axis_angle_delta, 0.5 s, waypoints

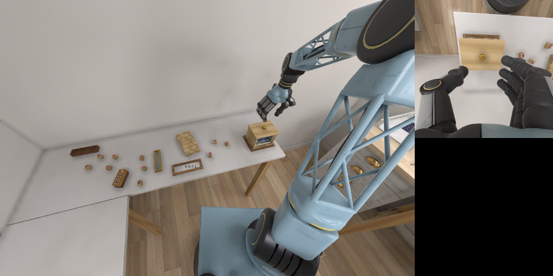R 665 -131 249, -2 6 -100, -27 96 7, 69, tips 0 -47 176, 30 45 179, 0 45 178, -30 45 178. Camera 16 206 825, 63 2 -78, 3 -100 0

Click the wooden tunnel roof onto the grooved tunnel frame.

position: 0.0 -0.1 1.4; rotation: 0.14 0.93 0.33 0.2; gripper: 7.1; thumb: 0.0 -0.1 0.0; index: 0.0 0.1 0.0; middle: 0.0 0.1 0.0; ring: 0.0 0.1 0.0
